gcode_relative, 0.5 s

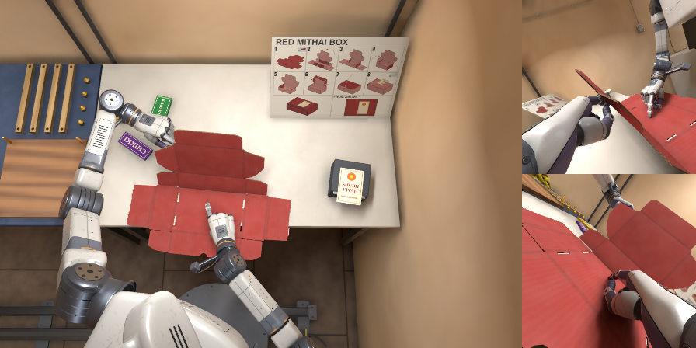R 381 125 786, 29 24 -93, 71 60 37, 0, tips 33 78 94, 29 109 121, 5 40 64, -10 37 58, -22 38 54. L 510 335 918, -15 -55 -82, -20 83 -52, 0, tips 33 -78 95, 28 -111 121, 6 -40 64, -10 -38 59, -22 -38 55. Base. Camera 201 -120 2188, 27 12 -96, 43 -90 0

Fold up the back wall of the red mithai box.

T2 G91 G1 X-46.3 Y-32.6 Z-61.7 A1.4 B-3.7 C-0.3 S0.0
T2 M100 (index) 0.2 1.1 0.5
